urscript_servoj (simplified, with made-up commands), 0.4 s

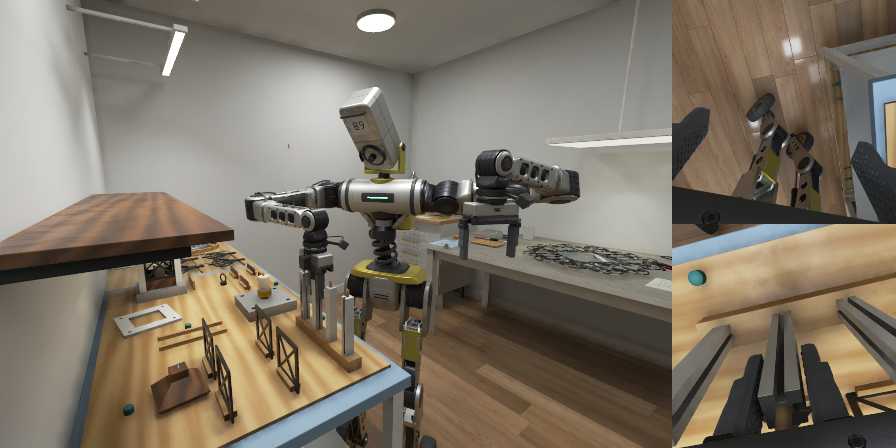R joints 84 29 -91 104 -96 88 105, 411 -74 149, 0 0 -100, 50 87 0, 28. L joints 140 81 -122 121 -75 101 -106, 328 350 291, 0 0 -100, 56 -83 0, 110. Torso joints 483. Base. Camera 1116 346 486, -88 -44 -17, -45 89 -1
right: servoj([1.4697, 0.5049, -1.5812, 1.8175, -1.6690, 1.5305, 1.8355])
right: rq_move(191)
left: servoj([2.4459, 1.4141, -2.1345, 2.1129, -1.3062, 1.7694, -1.8540])
left: rq_move(0)
set_torso([0.483])
set_base([0.000, 0.000, 0.0000])

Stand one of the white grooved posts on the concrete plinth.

right: servoj([1.4830, 0.5060, -1.5710, 1.8216, -1.6539, 1.5441, 1.8373])
right: rq_move(255)
left: servoj([2.4462, 1.4150, -2.1344, 2.1134, -1.3063, 1.7698, -1.8541])
set_base([0.000, 0.000, 0.0003])
